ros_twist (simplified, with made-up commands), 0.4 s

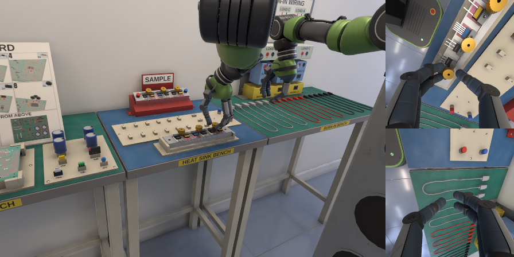R 432 -263 119, 34 -4 -94, 94 10 33, 13, tips 0 -16 146, 12 15 147, -12 14 146. L 420 -21 56, -1 -1 -100, 91 42 -1, 21, tips 0 20 145, 12 -18 146, -12 -19 147. Base. Camera -190 427 392, 77 -46 -43, -48 -87 7

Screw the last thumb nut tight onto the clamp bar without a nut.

right_twist: {linear: {x: 0.000, y: -0.001, z: 0.000}, angular: {x: 0.00, y: 0.00, z: 0.00}}
right_gripper: {position: 0.014}
right_thumb: {thumb_x: 0.000, thumb_y: 0.000, thumb_z: 0.000}
right_index: {index_x: 0.000, index_y: 0.000, index_z: 0.000}
right_middle: {middle_x: 0.000, middle_y: 0.000, middle_z: 0.000}
left_twist: {linear: {x: -0.004, y: 0.001, z: 0.000}, angular: {x: 0.00, y: -0.01, z: 1.92}}
left_gripper: {position: 0.023}
left_thumb: {thumb_x: 0.000, thumb_y: 0.000, thumb_z: 0.000}
left_index: {index_x: 0.000, index_y: -0.002, index_z: 0.000}
left_middle: {middle_x: 0.000, middle_y: -0.002, middle_z: 0.000}
cmd_vel: {linear: {x: 0.000, y: 0.000}, angular: {z: 0.000}}
